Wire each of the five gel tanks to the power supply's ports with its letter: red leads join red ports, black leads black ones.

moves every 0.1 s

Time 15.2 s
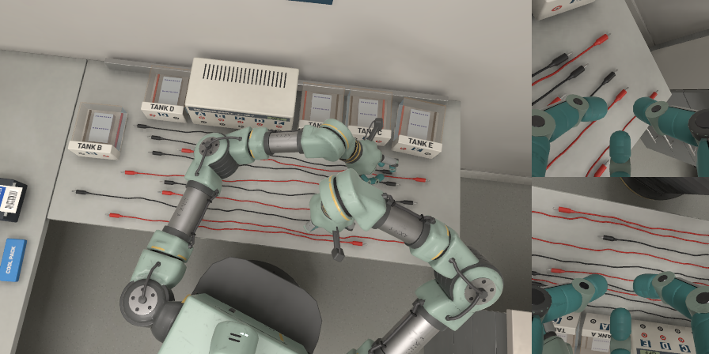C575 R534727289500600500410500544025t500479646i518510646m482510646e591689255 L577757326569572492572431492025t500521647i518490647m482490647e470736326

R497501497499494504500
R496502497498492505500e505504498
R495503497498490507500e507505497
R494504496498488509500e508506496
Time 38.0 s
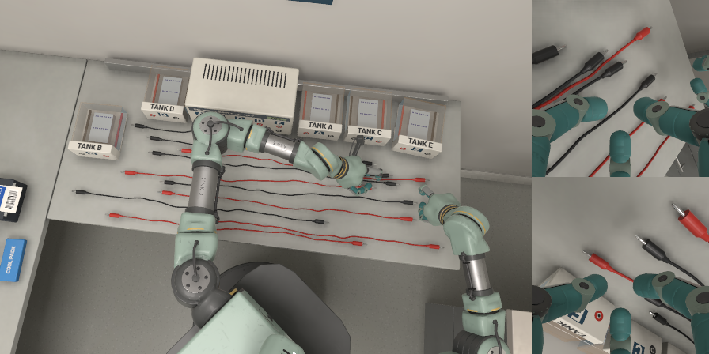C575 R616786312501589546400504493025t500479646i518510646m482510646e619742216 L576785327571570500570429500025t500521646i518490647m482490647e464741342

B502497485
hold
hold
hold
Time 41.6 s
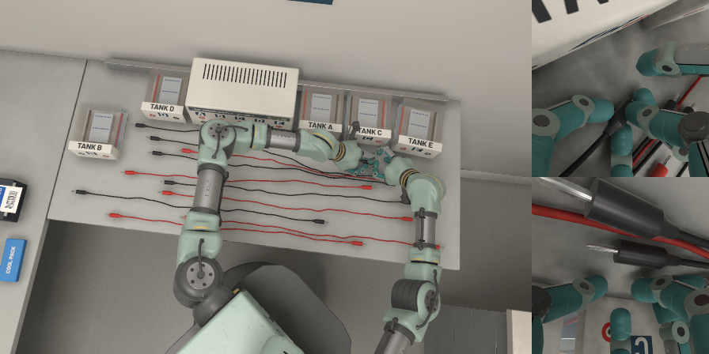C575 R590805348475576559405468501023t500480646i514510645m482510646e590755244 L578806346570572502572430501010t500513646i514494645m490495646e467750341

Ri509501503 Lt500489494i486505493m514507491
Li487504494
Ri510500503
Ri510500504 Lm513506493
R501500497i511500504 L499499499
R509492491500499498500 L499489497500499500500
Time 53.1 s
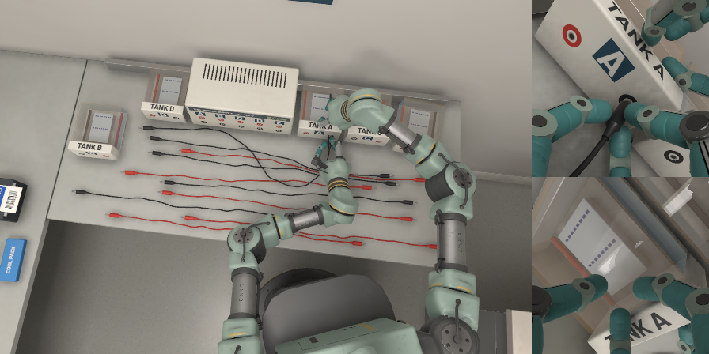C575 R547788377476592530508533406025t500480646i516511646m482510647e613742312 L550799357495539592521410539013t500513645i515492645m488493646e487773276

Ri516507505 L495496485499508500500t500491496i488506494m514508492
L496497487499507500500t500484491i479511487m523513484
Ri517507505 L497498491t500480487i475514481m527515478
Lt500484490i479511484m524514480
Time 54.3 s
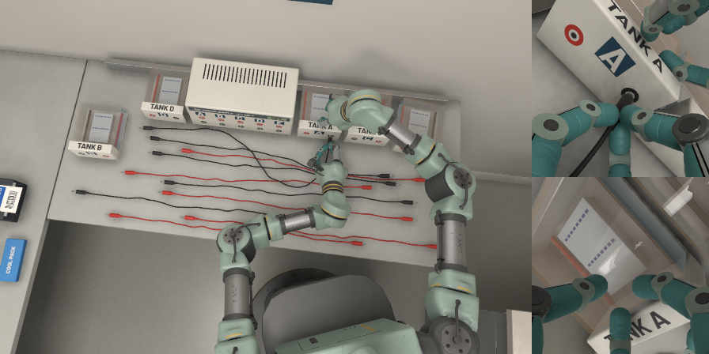C575 R547788377477592531508533406024t500480646i517510646m483510646e613742312 L549798354504540592524411538003t500508645i509495645m492495645e481772276

L499498510
R501508497
Ri519508506m499513502
Ri519509505 Li495502498
Rm498513502
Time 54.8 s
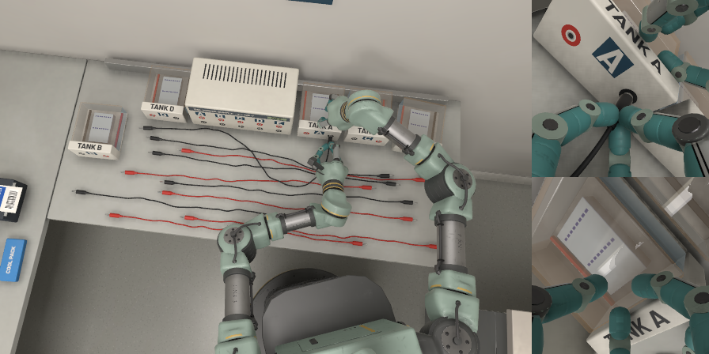C575 R547788376477592531508534406023t500480646i517509646m483509646e613742312 L549798355504541591524411539002t500507644i510495645m492494645e482771276

Rm498514502
Ri520510505
Rm497514502
L498498508
R502508498 L498497509
Rm496514502 L497497509
Ri520510506m496515503 L496498508
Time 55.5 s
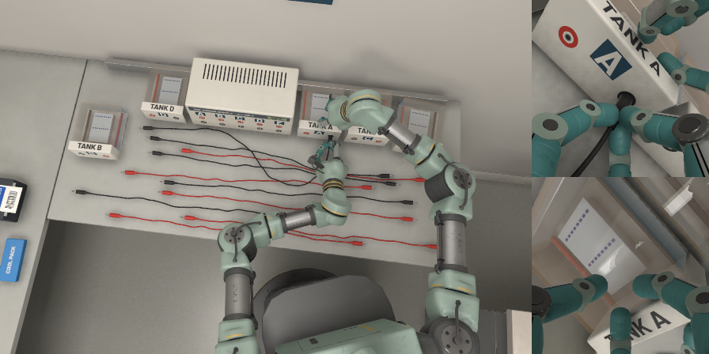C575 R547788377477592531508533406024t500480646i517510646m483510646e613742312 L549798356504541591524411539002t500507644i509495645m492494645e482771277

R502508497i520510506 L496499506
R501508496
R500509495 L497499506
L498499506
Rm496514502 L499498506
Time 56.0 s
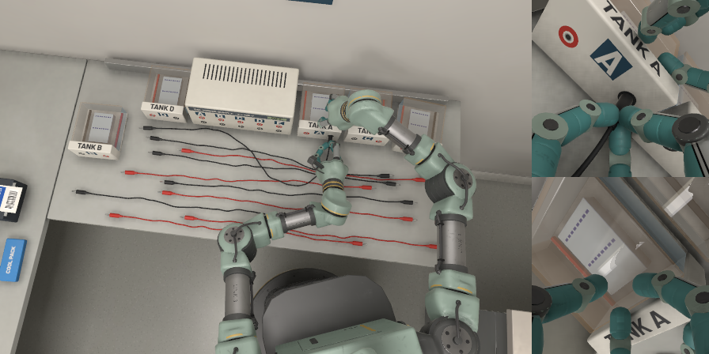C575 R547788377477592531508534406025t500480646i518509647m483510647e613742312 L549798356504541591524411538002t500507644i509495645m492495645e482771277

R500509496i519511505 L498498506
hold
L497498506
Ri519512505m495515502
hold
Ri519512506
hold
Ri519513506m495515502
R500505497 L498498503t500499500i496501498m505504498
R501498498m494515502 L498498499500500500500t500505501i501499500m499500500
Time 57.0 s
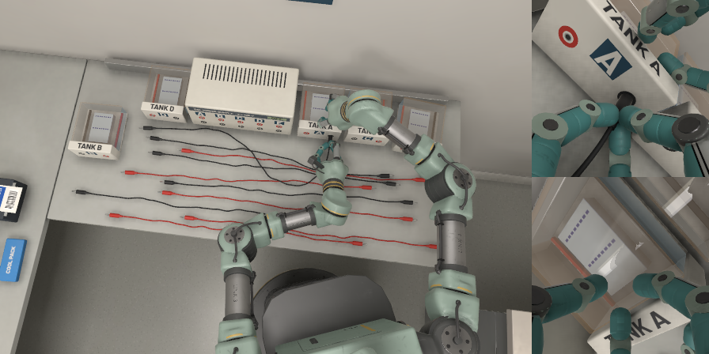C575 R547788377477592531508534406025t500480646i518510647m483511647e613742312 L549798356504540591524411538002t500507645i509495645m492495645e482771277

R501494499 L499498494t500511502i507496501m493497501
Ri519512505 L498498491t500513502i508495502m491495501
R501489497m495511502 L499490487i508495501m491495501
R501478496i511507502m498508501 L499477485i504497501
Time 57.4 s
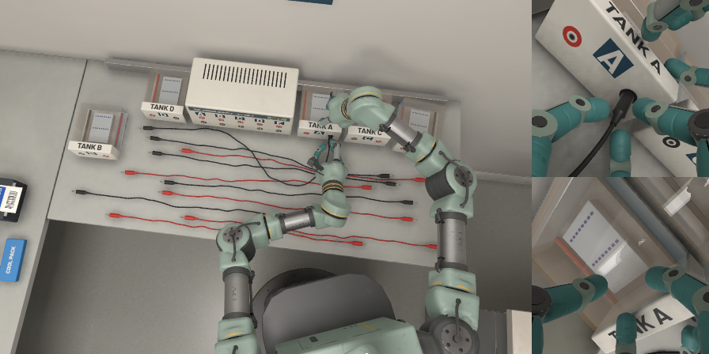C575 R548786377477593530509533406037t500480646i527516650m480518647e613741312 L549798354504541591524411539022t500520647i516491646m484491646e481772276

R500473496i507505501m499506501 L499472487t500501500m498499500
R500475498i496498499m502493499 L498477492
Ri487491496m503488498
Ri486491496m503489498
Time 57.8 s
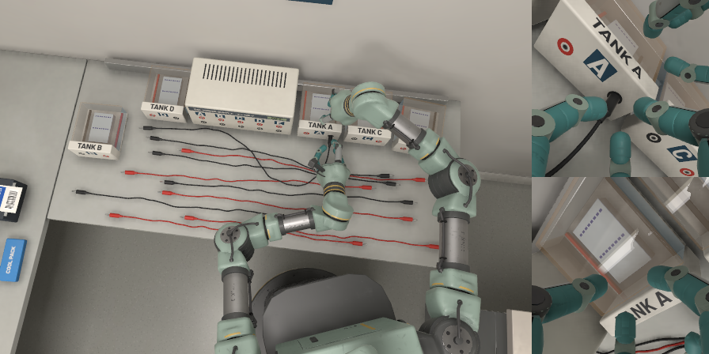C575 R548779377477593530509533406034t500480646i525515649m480515647e613737312 L549791352504541591524411539026t500521647i518489647m482489646e480771276

Ri490493497m502493499
hold
R499498498
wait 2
R498498498
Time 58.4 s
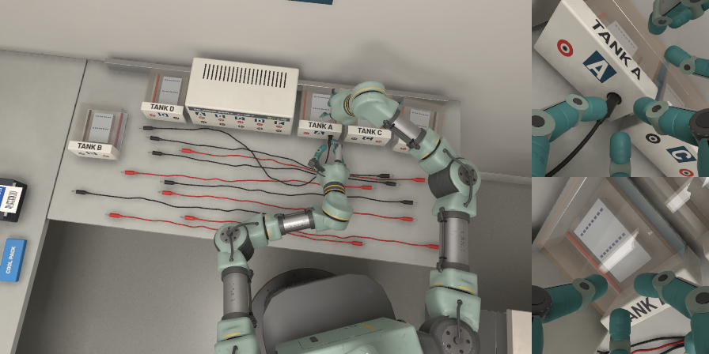C575 R548779377477593530509533406026t500480646i519510647m482510646e613737312 L549791352504541591524411539026t500521647i518489647m482489646e480771276

R497498498
hold
hold
hold
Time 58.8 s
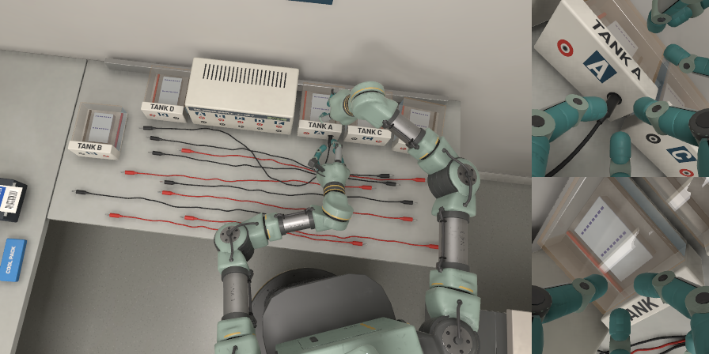C575 R547779377477593530509532406026t500480646i519510647m482510646e613737313 L549791352504541591524411539026t500521647i518489647m482489646e480771276

hold
R495492499503499500500 L481493494
R491485500505497500500 L463488489
R486477501507496500500 L443484485
R482471502508496500500 L433481483
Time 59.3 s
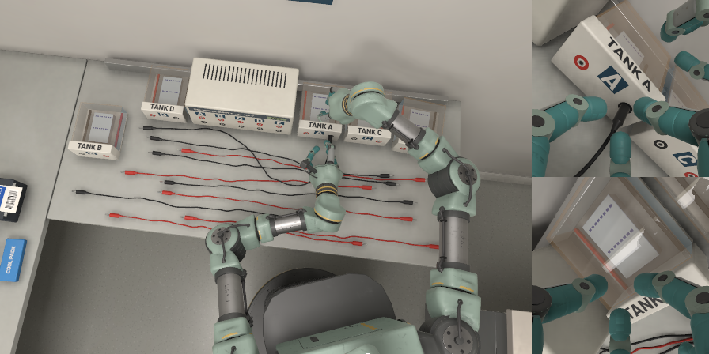C575 R546776377477592533511536407026t500480646i519510647m482510646e612736313 L541789350504541591524411539026t500521647i518489647m482489646e472771275

R480468502509496500500 L428480482
R480467503509496500500 L427479482
R481468503509496500500 L427480481
R482469503509496500500 L428480481
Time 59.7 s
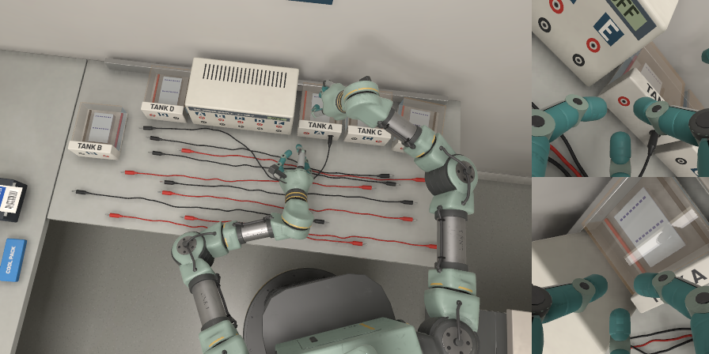C575 R540767378475588540515544411026t500480646i519510647m482510646e609732314 L519783344504541591524411538026t500521647i518489647m482489646e451767269

R483471503509496500500 L432481482
R485476502509496500500 L439482484
R490483501 L457486488
hold
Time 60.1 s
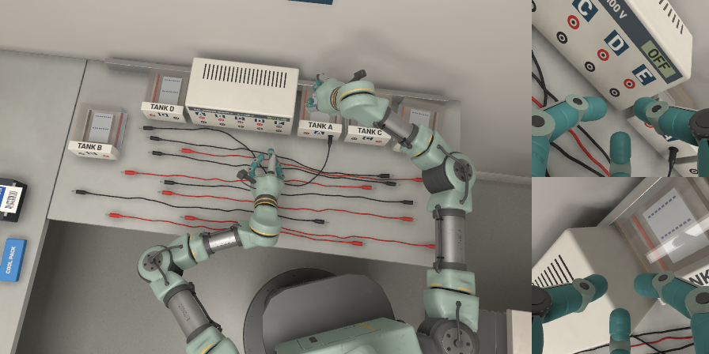C575 R535760380473585546518552416026t500480646i519510647m482510646e607729314 L500778339504541591524411538026t500521647i518489647m482489646e433762259

hold
hold
L500499499
L500499499
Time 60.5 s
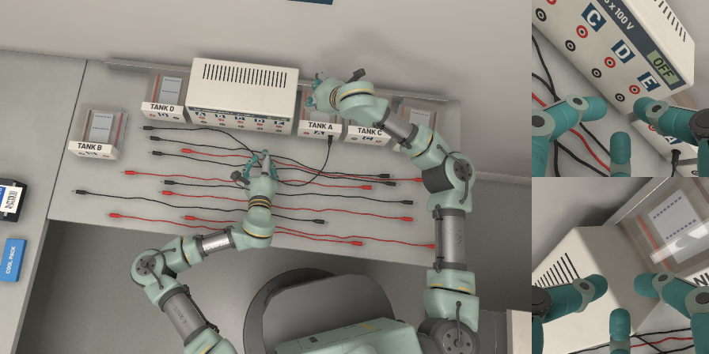C575 R534759380473584547519553417026t500480646i519510647m482510646e606729314 L498777339504541591524411539026t500521647i518489647m482489646e431760258

hold
hold
R501499499
R502499499 L501499499
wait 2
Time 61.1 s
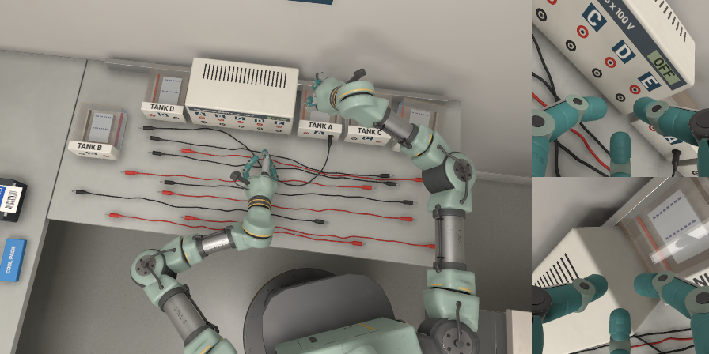C575 R535759380473584547519553417026t500480646i519510647m482510646e607729314 L498778339504541591524411539026t500521647i518489647m482489646e431761258

L501499499
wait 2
B502503504
B507512517
B513524534
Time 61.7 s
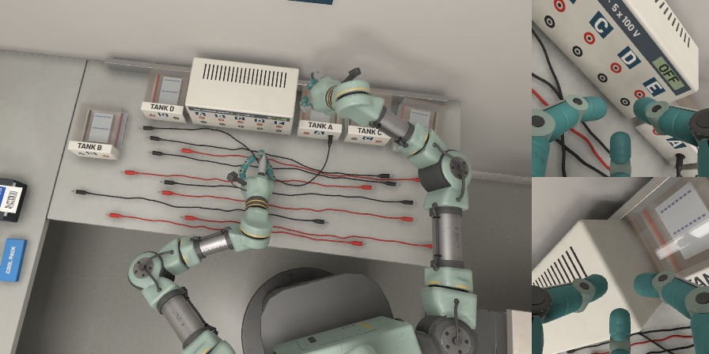C575 R528759380471584546521553418026t500480646i519510647m482510646e603729316 L492777338501541591524411539026t500521647i518489647m482489646e429761257

B519537551
B524546563
B526550569
B525550569
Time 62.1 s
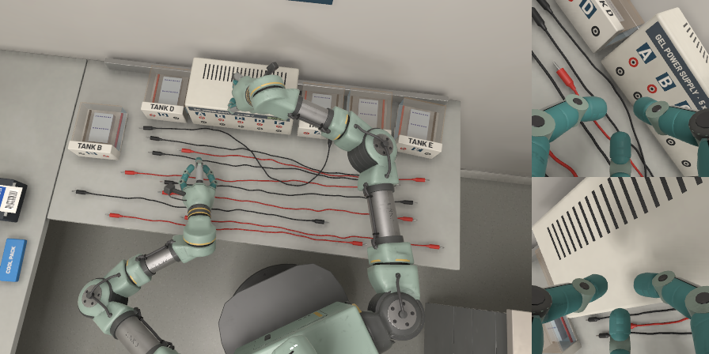C575 R480759379465584541534552422026t500480646i519510647m482510646e563729327 L452778332487541590517411543026t500521647i518489647m482489646e402761240

B523545563
B519536551
B513524535
B506512517
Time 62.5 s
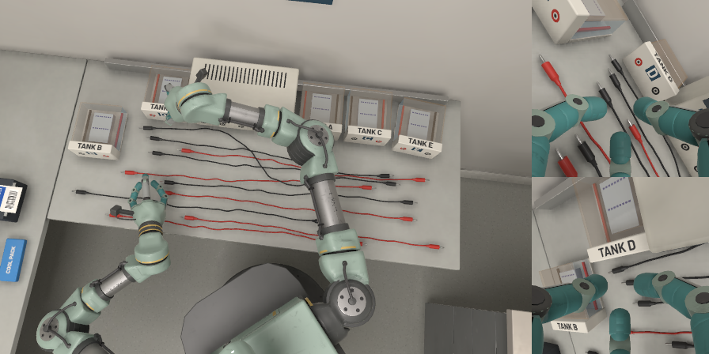C575 R436759370459584536545552428026t500480646i518510647m482510646e529729333 L415778319474541588510411544026t500521647i518489647m482489646e381761222

hold
hold
hold
hold
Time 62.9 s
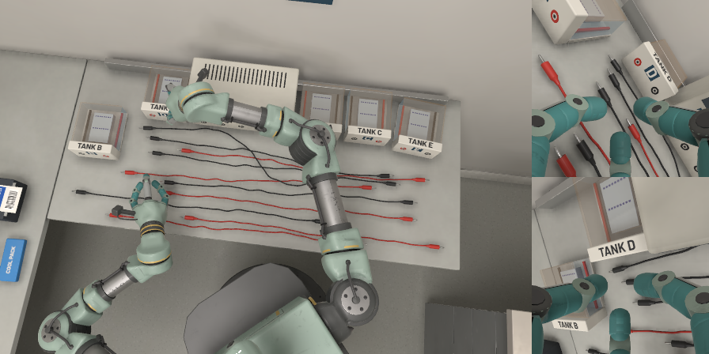C575 R438759371458584535545553428026t500480646i518510647m482510646e527729333 L417777320473541587510411544026t500521647i518489647m482489646e380761221

hold
hold
hold
hold
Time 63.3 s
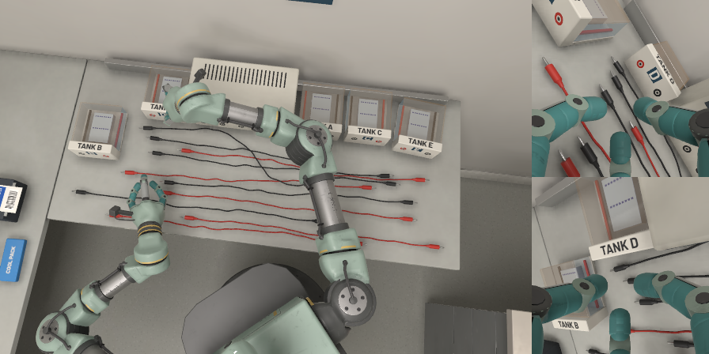C575 R436759371459584535545553428026t500480646i518510647m482510646e526729333 L415778319473541587510411544026t500521647i518489647m482489646e380761221

hold
hold
hold
R490516498505498502500
R480534496510495503500
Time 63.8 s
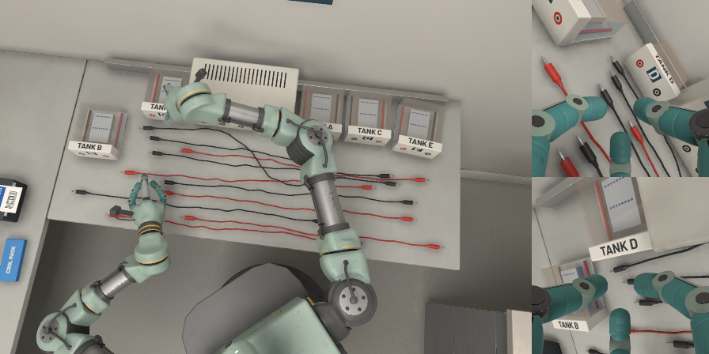C575 R436759371458584536545553428026t500480646i518510647m482510646e526730333 L415778319473541587510411544026t500521647i518489647m482489646e380761221

R469553495514493504500
R464562494516492505500
R462566494516492506500
R463568494517492506500
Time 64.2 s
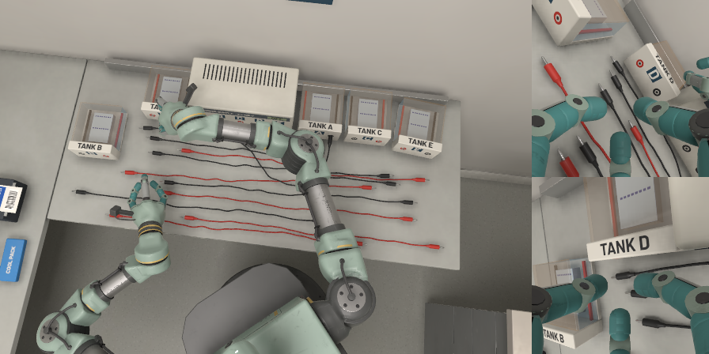C575 R428774370453577543547563439026t500480646i519510647m482510646e523743330 L415778319473541587510411544026t500521647i518489647m482489646e380761221

R468566495516492505500
R475561495514493505500
R485543496510495504500
hold
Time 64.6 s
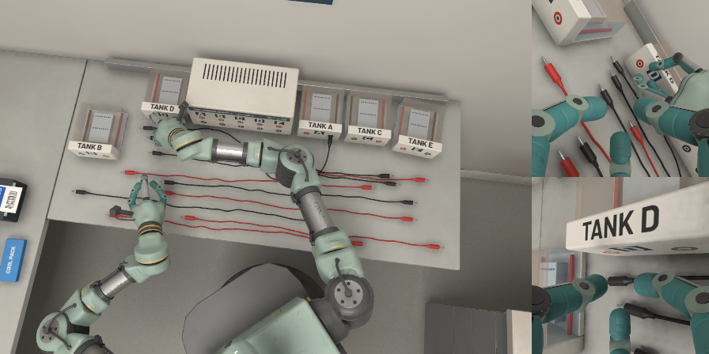C575 R417795369445566551548575454026t500480646i519510647m482510646e519757325 L415778319473541587510411544026t500521647i518489647m482489646e380761221

R498509498
hold
hold
hold
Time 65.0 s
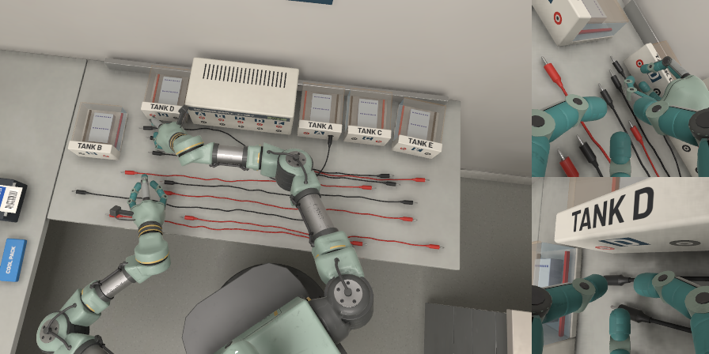C575 R416798369443564552547577456026t500480646i519510647m482510646e519759324 L415778319473541587510411544026t500521647i518489647m482489646e380761221

R493506505
R486513510500501500500
R482517512
R483515510
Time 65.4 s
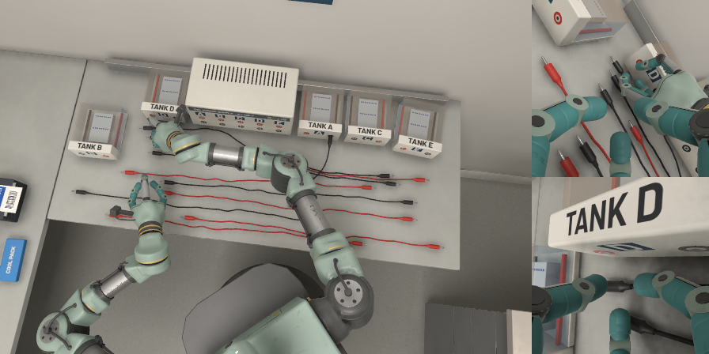C575 R413801371444564552547576456026t500480646i519510647m482510646e515759323 L415778319473541587510411544026t500521647i518489647m482489646e380761221

R487511508501501500500
R491508506t500503500i497499499m503499500
R496507504t500503499i495497498m503500499
Rt500506498i491495496m507498497
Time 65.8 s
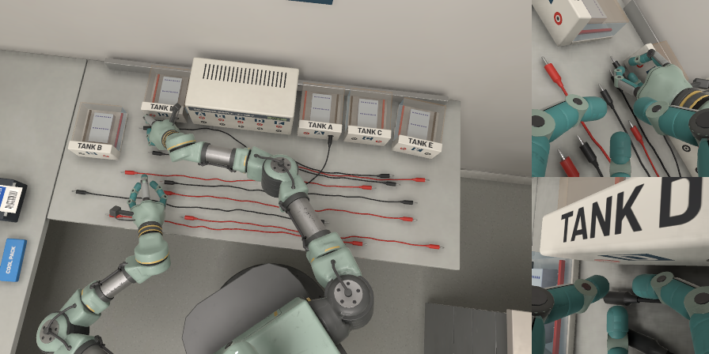C575 R409804373444564552546577456020t500482646i516509646m484506645e509759320 L415777319473540587510411544026t500521647i518489647m482489646e380761221

R500505501t500508497i488493495m510498496
R501504501500500499500
Rt500505498m505501499
R502501499t500498503i504502504m496506506
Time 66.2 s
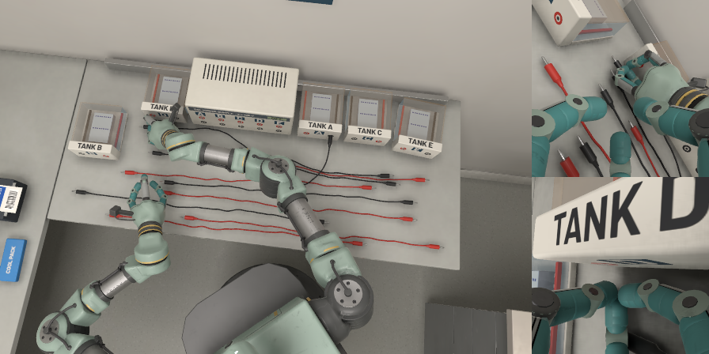C575 R409805374444564552547577456001t500489644i506503642m493500641e508759320 L415778319473541587510411544026t500521647i518489647m482489646e380761221

Rt500499503i503502504m497506506
Rt500500502i501501503m498505505
Rt500504500i498499501m500504503
Rt500505500i496498500m501503503
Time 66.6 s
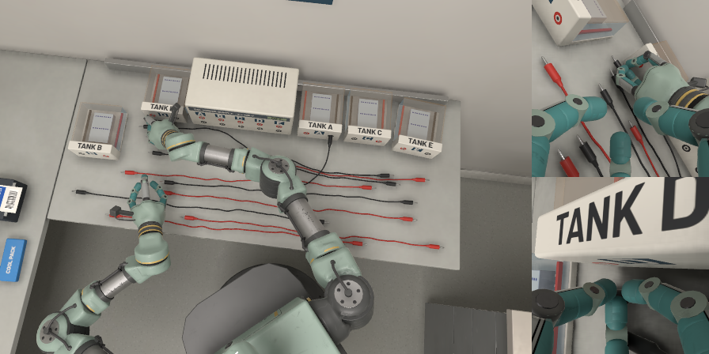C575 R409805374444564552547577456003t500488647i509505646m493500644e508759320 L415778319473541587510411544026t500521647i518489647m482489646e380761221

Rt500505500i496498500m501503503
Rt500506500i496498500m502503503
Rt500504498i498499499m500504501
R503502499t500508497i494497497m504502499
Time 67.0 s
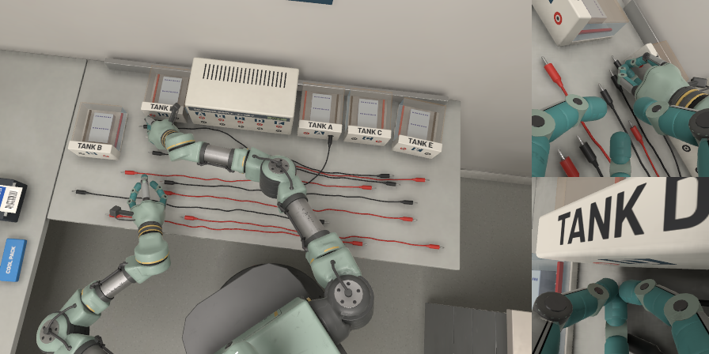C575 R409804374444564553547577456000t500489649i507504648m494499646e508759320 L415778319473541587510411544026t500521647i518489647m482489646e380761221

R509502496i493497496
R518501493t500507497i494497497
R534500487
R549500482m504502499
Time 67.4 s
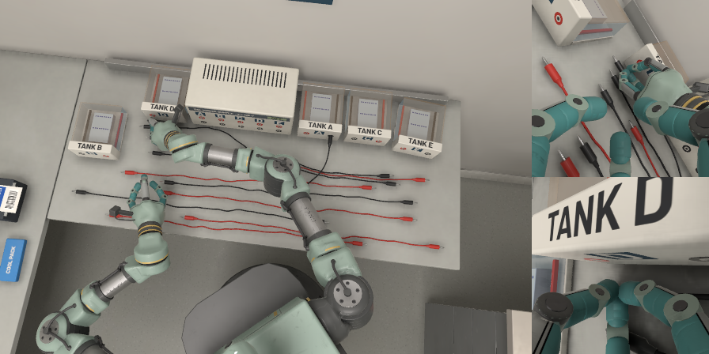C575 R412805372444564552547577456000t500491648i506503647m494501646e513761321 L415778319473541587510411544026t500521647i518489647m482489646e380761221

R560498478t500507496i493496496m506500497
R568498478t500510494i489493493m510497494
R561498478t500511494i487493492m512495493
R548498481m512495494
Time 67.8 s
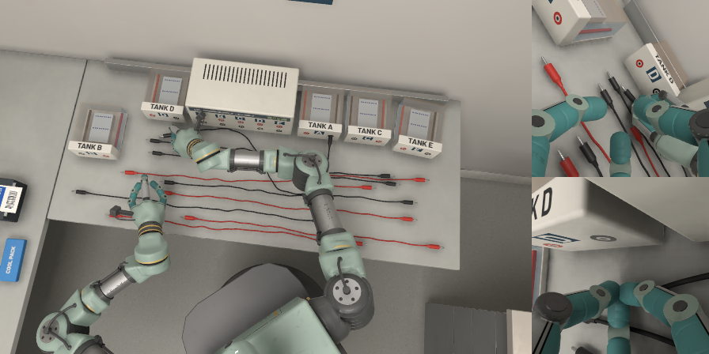C575 R428805367444564553547577456000t500492647i506503647m494502645e533764325 L415778319473541587510411544026t500521647i518489647m482489646e380761221

R530498488t500505496i494496495m506498496
R516499493t500495499i504502499m496504500
Rt500489500i511506500m489508501
Rt500489500i511507500m489508501
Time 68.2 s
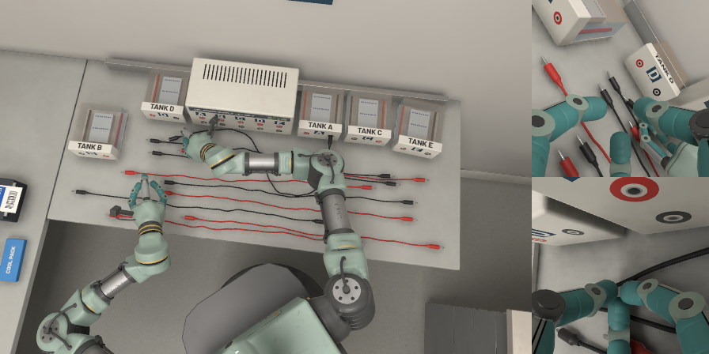C575 R437805364444564552547577456006t500487646i509505646m491503645e541765326 L415778319473541587510411544026t500521647i518489647m482489646e380761221

Ri509505501m490508502
Rm491508502
Rm492508502
Rm493508502
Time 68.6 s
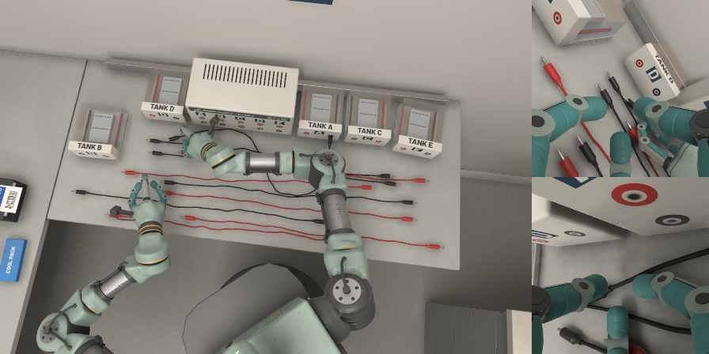C575 R438804364444564552547577456023t500479646i517510647m484507645e541765326 L416778319473541587510411544026t500521647i518489647m482489646e380761221

Rm494509502
R501500496m494509503
R507492490m494509503
R514483483m494510503
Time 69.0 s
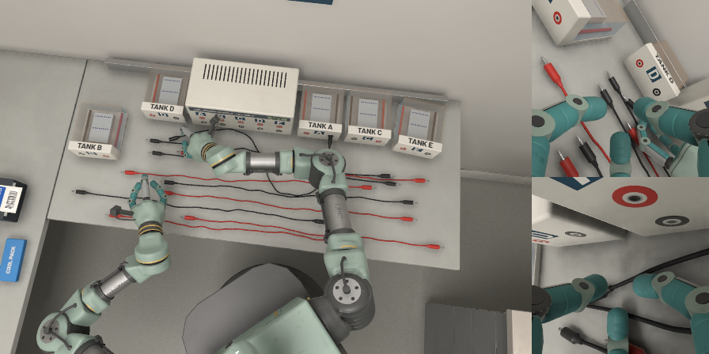C575 R438804363444564552547576456026t500479646i518510647m481509646e541764326 L416778320473541587510411544026t500521647i518489647m482489646e380761221

R515482484
Rm500502500
Rm504496499
Rm505494499
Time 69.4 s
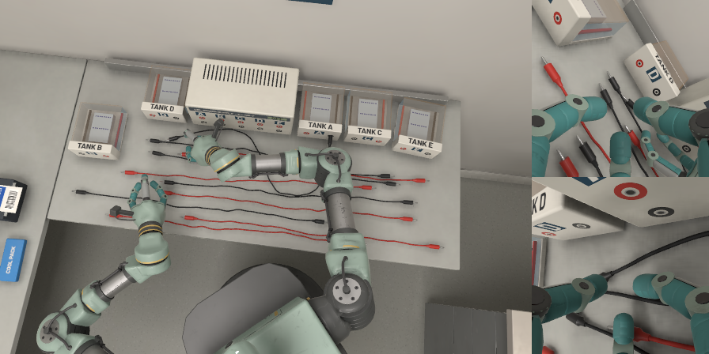C575 R442800360444564552547577456029t500479646i518510647m479515648e545763327 L416778319473541587510411544026t500521647i518489647m482489646e380761221

hold
Rm502497499
R500497498500501500500 L500498498
R501493496497505501500 L498497497
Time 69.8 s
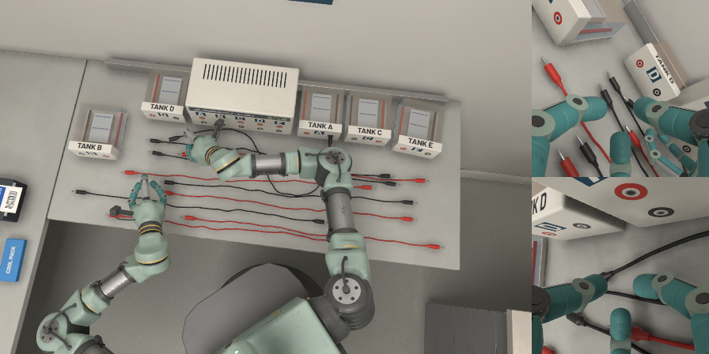C575 R442800360444564552547576456025t500479646i518510647m482510647e545763327 L415778319473541587510411544026t500521647i518489647m482489646e380761221

R500489494493511502500 L496496496
R500487491488516502500 L493494494
R499488489486520502500 L491493493
R499489488484521502500 L489492492
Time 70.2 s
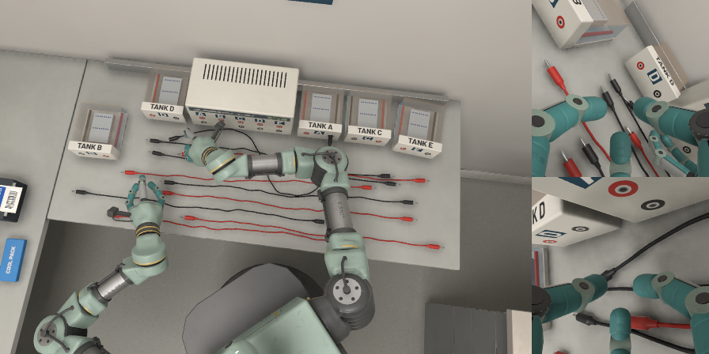C575 R442797358450568553539572443025t500479646i518510647m482510646e542762327 L414777318473541587510411544026t500521647i518489647m482489646e378760219

R498489487484522503500 L488492491
R498489487484522503500 L488492491
R497489486484523503500 L488492490
R497490486484523502500 L488491490
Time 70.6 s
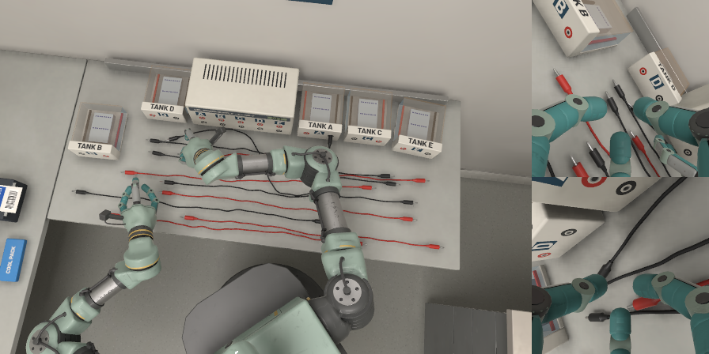C575 R442794354460576551522562425025t500479646i518510647m482510646e535761327 L410775316473541587510411544026t500521647i518489647m482489646e376757216

R497490486484523502500 L487491490
R497490486484522502500 L487491490
R498491486484522503500 L487491491
R498491486484522503500 L487491491
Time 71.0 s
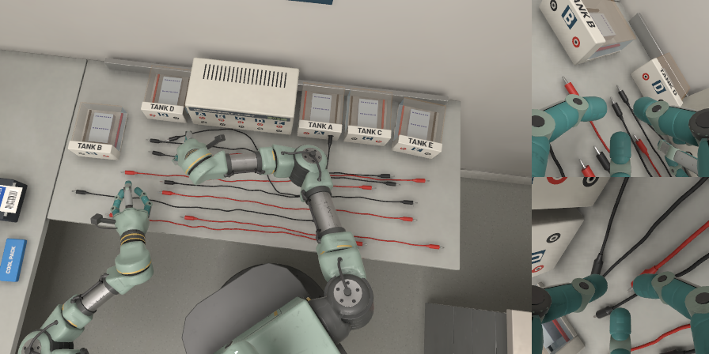C575 R441792350470584546501548413025t500479646i518510647m482510646e527758327 L406772313473541587510411544026t500521647i518489647m482489646e373755211

R498491487484523503500 L488491491
R497491486483522503500 L488491490
R498491487483523503500 L488491490
R498491486483522503500 L487491490
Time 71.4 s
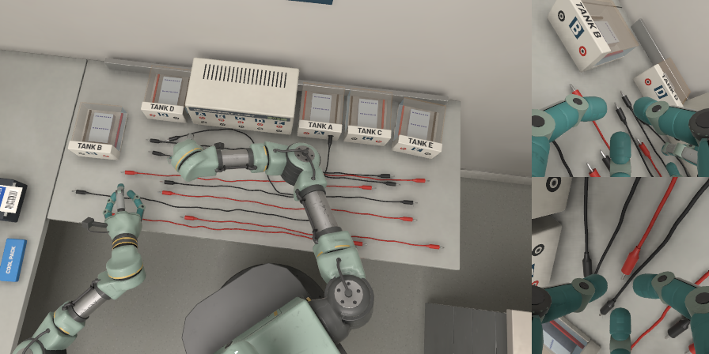C575 R440790346477590537479533408025t500479646i518510647m482510646e522754327 L402770310473541587510411544026t500521647i518489647m482489646e371752207

R498491486484522503500 L488491491
R498492486484522502500 L487491491
R498492486484522502500 L488491491
R498492487484523502500 L488491491
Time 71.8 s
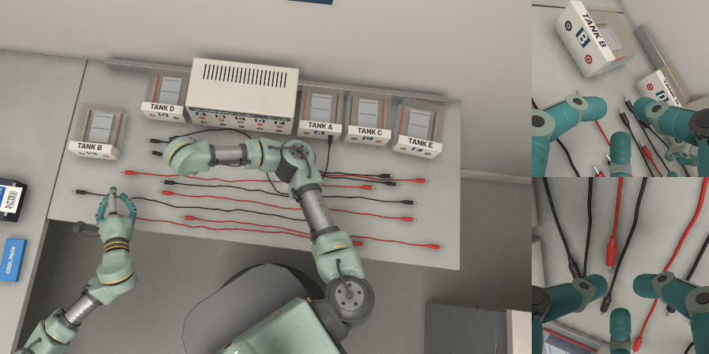C575 R440788342481594528460518410025t500479646i518510647m482510646e518749327 L398768308473541587510411544026t500521647i518489647m482489646e369749202

R498492487483523503500 L488491491
R499492487483523503500 L488491491
R499492487483522503500e494492500 L488491491
R499492487484522503500e494496499 L488491491
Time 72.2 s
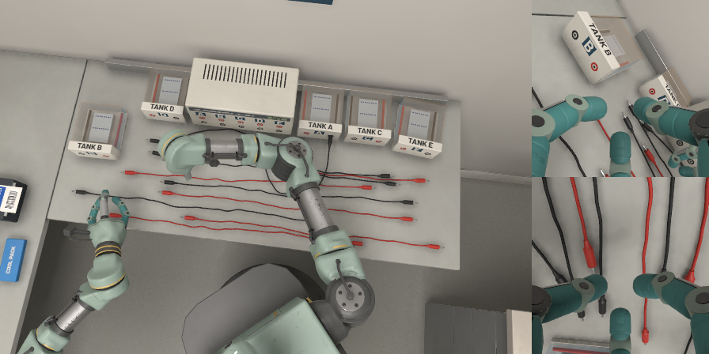C575 R439786337484598513437500423025t500479646i518510647m482510646e517745328 L394766305473541587510411544026t500521647i518489647m482489646e368747198

R499493488484522503500e497495500 L489492491
R499493490484522503500e498496500 L490492492
R500494491484522503500 L491493493
R500494492484522503500 L493493494
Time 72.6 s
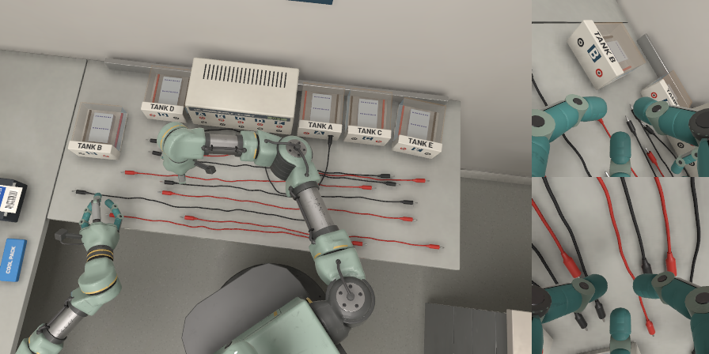C575 R438785334483599502423488438025t500479646i518510647m482510646e516744328 L391764303473541587510411544026t500521647i518489647m482489646e367745193

R500495493484521503500 L494494495
R501496495488516502500 L496496496
hold
hold
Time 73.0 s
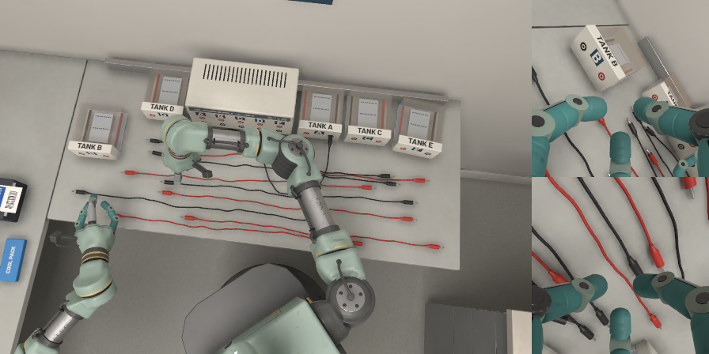C575 R438784332480598490412478458025t500479646i518510647m482510646e517743328 L388763301473541587510411544026t500521647i518489647m482489646e366743191

L501498499
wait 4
R502499500 L502498500
L503498500
hold
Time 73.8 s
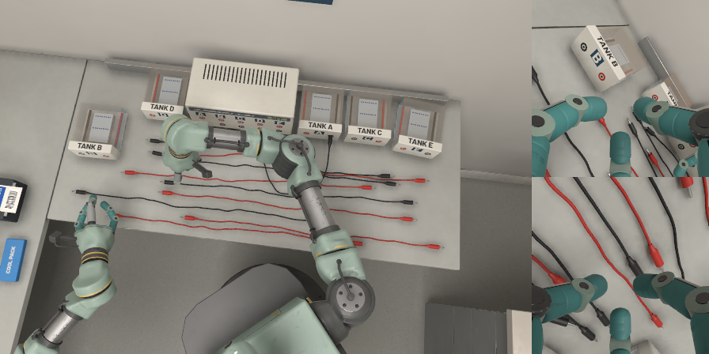C575 R438784332480597490411478459025t500479646i518510647m482510646e518743329 L388763301473541587510411544026t500521647i518489647m482489646e366743191

hold
R501498500 L502498500
hold
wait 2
B501505495
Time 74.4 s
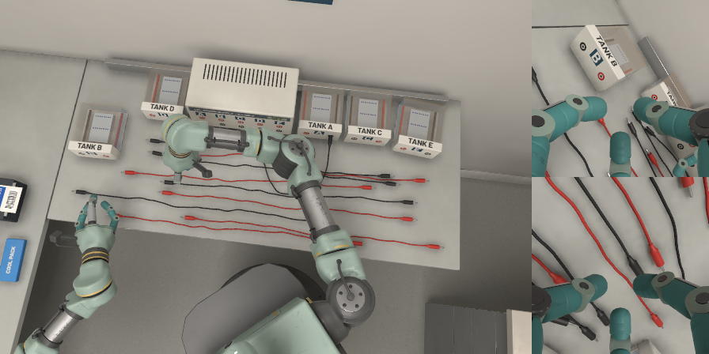C575 R438784332480597490411478459025t500479646i518510647m482510646e518743329 L389762301473541587510411544026t500521647i518489647m482489646e366743191

B503512485
B506522473
B509531463
B512540453
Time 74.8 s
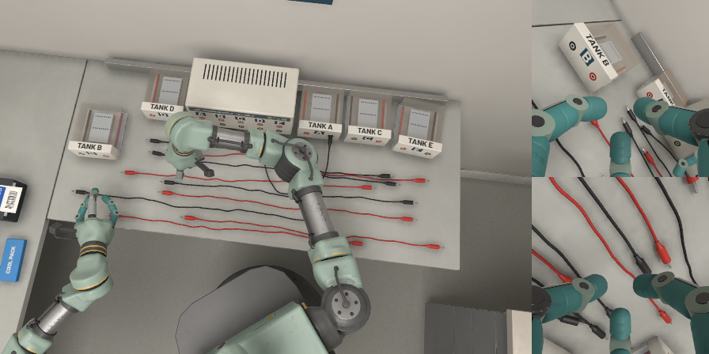C575 R440784334479597491409477465025t500479646i518510647m482510646e518743325 L388762307479541589513411544026t500521647i518489647m482489646e358743198

B515547444
B517553435
B519558428
B521562423
